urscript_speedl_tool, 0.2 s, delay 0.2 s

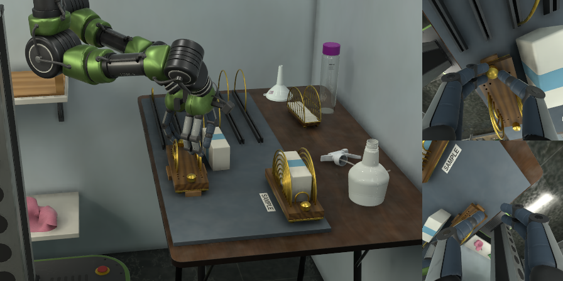R -19 700 1458, 0 100 0, -50 0 -86, 28, tips 0 -23 145, 12 22 146, -12 22 146. L -76 820 1754, 0 100 1, 95 0 -30, 15, tips 0 17 145, 12 -15 146, -12 -15 145. Base. Camera 888, 0 43 90, 100 -1 0

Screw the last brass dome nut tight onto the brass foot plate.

speedl(in_tool([0.000, 0.000, 0.000, 0.00, 0.00, 0.00]), a=5) # right
rq_move(198) # right
set_thumb([0.000, 0.000, 0.000]) # right
set_index([0.000, 0.000, 0.000]) # right
set_middle([0.000, 0.000, 0.000]) # right
speedl(in_tool([0.000, 0.002, -0.001, 0.00, 0.00, 0.00]), a=5) # left
rq_move(254) # left
set_thumb([0.000, 0.000, 0.000]) # left
set_index([0.000, 0.000, 0.000]) # left
set_middle([0.000, 0.007, 0.002]) # left
set_base([0.000, 0.000, 0.00])
